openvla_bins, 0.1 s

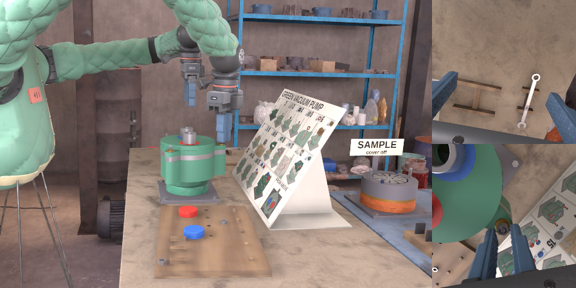R 21 -19 1171, -3 98 22, 51 -17 84, 17. L -86 -142 1450, -3 98 22, -17 -22 96, 110. Camera 389, 3 -98 -22

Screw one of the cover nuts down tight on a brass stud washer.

128 128 129 130 86 118 40 128 128 128 128 128 128 255
